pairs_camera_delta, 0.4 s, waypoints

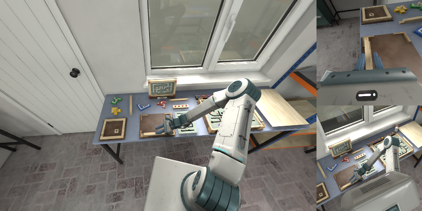R -8 182 852, -81 40 43, -4 -77 63, 26. Base. Camera 826, 0 -63 -78

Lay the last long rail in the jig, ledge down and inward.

position x=-82 y=-78 z=+41 rotation rx=+0.1 ry=+17.3 rz=+22.2 | base forward=+0 left=+0 turn_left=+0.0
